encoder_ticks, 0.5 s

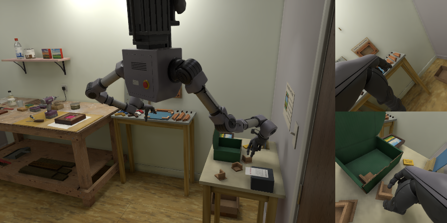R joints 24 20 59 45 -84 -47, 470 -363 58, -41 6 -91, 71 65 -27, 19, tips 15 23 124, 23 70 125, 5 43 74, -11 40 66, -27 38 60. L joints -50 50 115 -31 -28 85, 319 430 173, 26 4 -97, -95 -17 -26, 96, tips 15 12 123, 26 -105 124, 5 -106 125, -16 -106 122, -40 -102 103. Torso joints 748. Base. Camera -806 -951 811, 65 68 -32, 71 -70 -4
2317,2271,2724,2559,1095,1516,19,15,23,124,23,70,125,5,43,74,-11,40,66,-27,38,60,1482,2616,3360,1696,1735,3014,96,15,12,123,26,-105,124,5,-106,125,-16,-106,122,-40,-102,103,748,0,0,2048

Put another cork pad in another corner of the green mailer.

2347,2256,2620,2548,1150,1461,19,15,23,124,23,70,125,5,43,74,-12,40,66,-27,38,60,1482,2617,3360,1696,1735,3014,96,15,12,123,26,-105,124,5,-106,125,-16,-106,122,-40,-102,103,748,0,0,2048
